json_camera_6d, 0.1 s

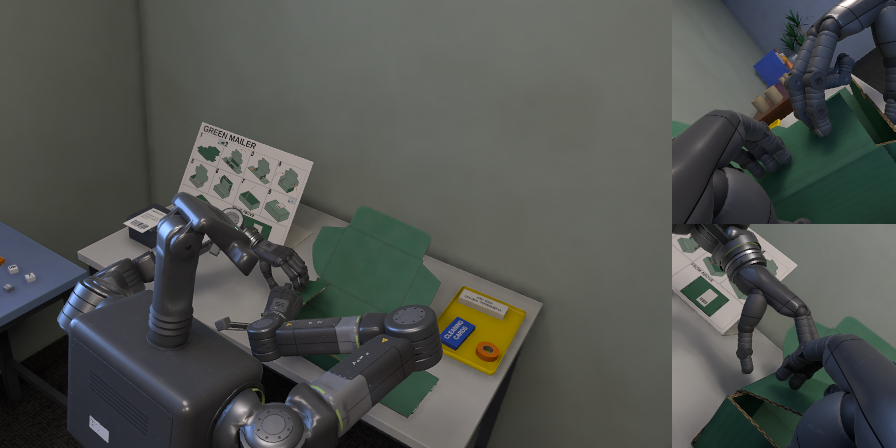R -132 210 1421, 1 39 92, 20 -90 38, 63, tips 15 8 125, 24 85 125, 6 86 125, -10 41 66, -22 39 59. L -120 165 1502, 37 90 23, -78 17 60, 51, tips 15 -13 124, 20 -79 125, 4 -80 125, -12 -81 122, -28 -82 109. Base. Camera 1016, 10 -85 -52
{"right": {"position": [-0.132, 0.210, 1.421], "rotation": [-0.981, -0.177, 0.083, 0.195, -0.905, 0.379], "gripper": 0.063, "thumb": [0.015, 0.008, 0.125], "index": [0.024, 0.085, 0.125], "middle": [0.006, 0.086, 0.125], "ring": [-0.010, 0.041, 0.066], "little": [-0.022, 0.039, 0.059]}, "left": {"position": [-0.120, 0.165, 1.502], "rotation": [-0.503, 0.405, -0.763, -0.780, 0.166, 0.603], "gripper": 0.051, "thumb": [0.015, -0.013, 0.124], "index": [0.020, -0.079, 0.125], "middle": [0.004, -0.080, 0.125], "ring": [-0.012, -0.081, 0.122], "little": [-0.028, -0.082, 0.109]}, "base": [0.000, 0.000, 0.000]}

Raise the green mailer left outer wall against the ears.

{"right": {"position": [-0.132, 0.210, 1.422], "rotation": [-0.981, -0.177, 0.083, 0.196, -0.905, 0.378], "gripper": 0.062, "thumb": [0.014, 0.008, 0.124], "index": [0.024, 0.085, 0.125], "middle": [0.006, 0.086, 0.125], "ring": [-0.010, 0.041, 0.065], "little": [-0.021, 0.039, 0.060]}, "left": {"position": [-0.148, 0.133, 1.511], "rotation": [-0.489, 0.410, -0.770, -0.812, 0.109, 0.573], "gripper": 0.051, "thumb": [0.016, -0.014, 0.124], "index": [0.020, -0.078, 0.125], "middle": [0.004, -0.081, 0.126], "ring": [-0.012, -0.081, 0.122], "little": [-0.028, -0.082, 0.109]}, "base": [0.000, 0.000, 0.000]}
